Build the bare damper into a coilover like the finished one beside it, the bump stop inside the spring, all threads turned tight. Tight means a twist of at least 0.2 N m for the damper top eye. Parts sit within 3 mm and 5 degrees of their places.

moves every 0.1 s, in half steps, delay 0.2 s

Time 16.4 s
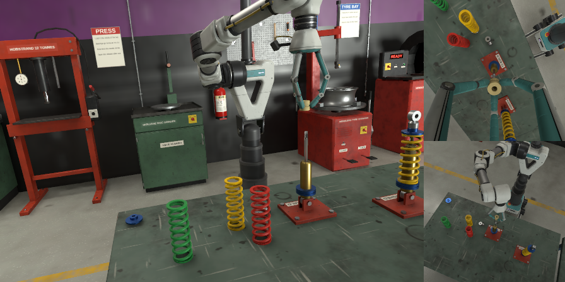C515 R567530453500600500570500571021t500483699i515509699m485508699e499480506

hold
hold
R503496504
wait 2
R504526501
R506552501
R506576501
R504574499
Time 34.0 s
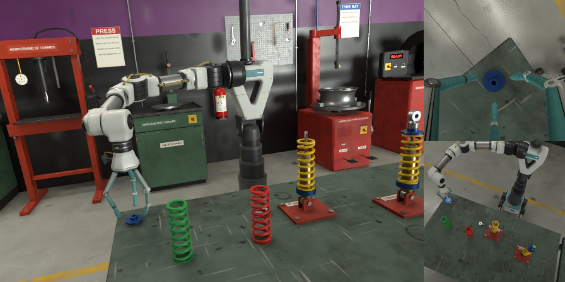C515 R429605457500600500582500558075t500455699i538522699m462522699e423511544

R500528502t500502500i497498500m503498500
R500538502t500507500i491495499m509495499
R500538502t500503500i498499500m502499500
R502524502t500506500i494496499m507496499
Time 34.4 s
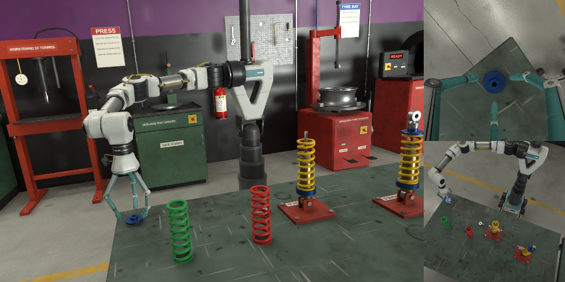C515 R428608457500600500582500558071t500458699i536521699m464521699e423512544

Rt500499501i503501501m497502501
R501500504498500500500
R501496504t500502501i499499501m501499501
Rt500505500i496498500m505497500
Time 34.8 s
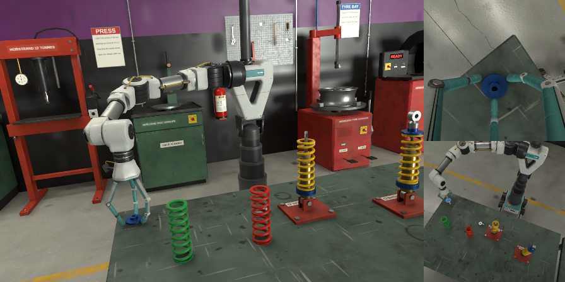C515 R428613457500600501582500558059t500463699i531518699m470518699e424514543

Rt500506500
Rt500506500i495498500m505497500
Rt500506500i496498500m505497500
Rt500506500i496498500m505497500
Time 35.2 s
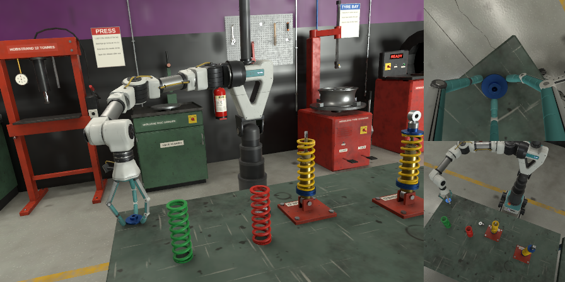C515 R428613457500600500582500558055t500466700i530517700m471517700e423514543

Rt500505499i495497499m505497499
Rt500510497i488493497m513493496
Rt500515495i480488494m520488493
Rt500516495i479488493m520487493
Rt500515496i479488494
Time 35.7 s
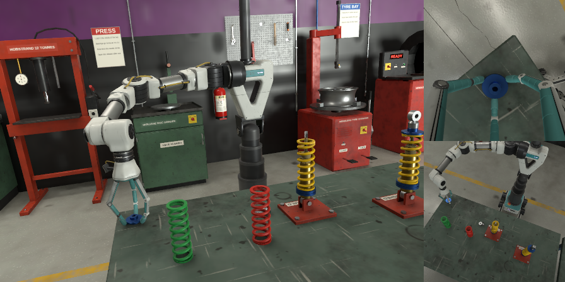C515 R428613457500600500582500558049t500470700i528516700m474516700e423514543

hold
hold
R515466503
R529436502
R553408501500502500500
